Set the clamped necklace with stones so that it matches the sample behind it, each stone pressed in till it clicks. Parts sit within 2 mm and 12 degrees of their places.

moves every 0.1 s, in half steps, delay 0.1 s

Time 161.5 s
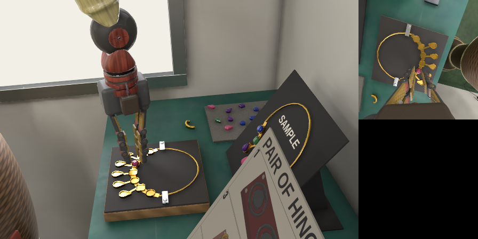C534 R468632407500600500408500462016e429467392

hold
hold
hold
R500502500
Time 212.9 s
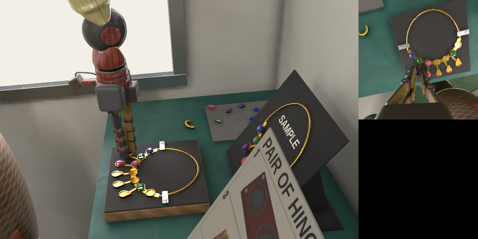C534 R462634415499600500490500401013e426468397

R498502498
hold
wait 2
R498498498500500498505
hold
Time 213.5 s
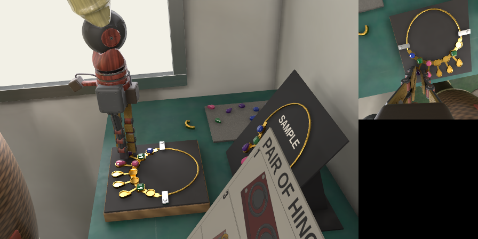C534 R462635415500600500490500401013e427469398

hold
R498496498
hold
hold
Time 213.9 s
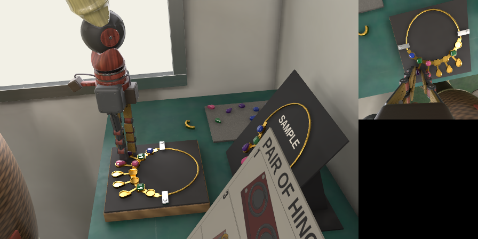C534 R462635415500600500489500401018e426469398

hold
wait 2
R498496498
R498494498
R498484500
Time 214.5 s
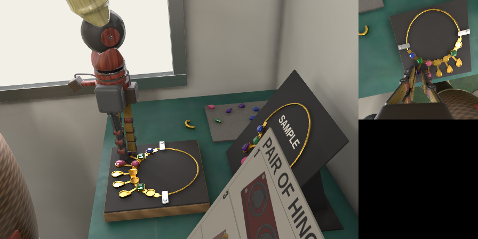C534 R461635415500600499490500401018e426469398

R500478502
R500482502
hold
hold
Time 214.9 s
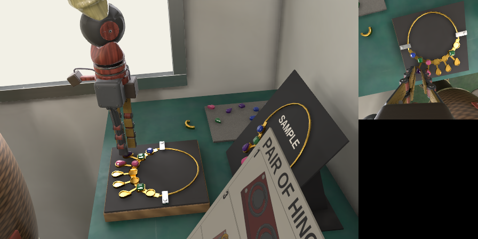C534 R462632415500600499490500401018e424467397

R498498498500500500482
hold
hold
hold
hold
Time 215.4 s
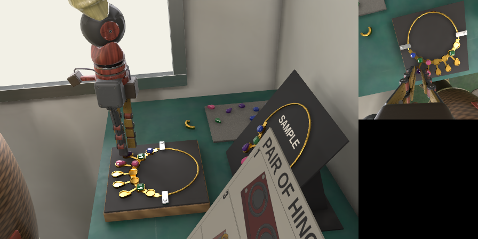C534 R462632415500600499490499401018e424467397

hold
hold
hold
hold
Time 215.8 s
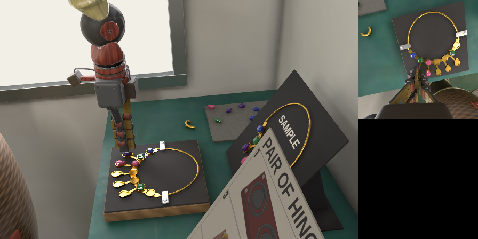C534 R462632415500600499490499401000e424467397

R500502500
R500508502
R498512502
R496512501
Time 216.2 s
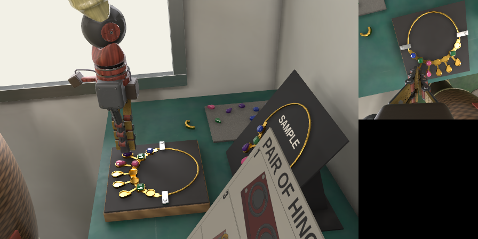C534 R462633416500600499489499401000e425468398

R495510497
R495512497
R495514497
hold
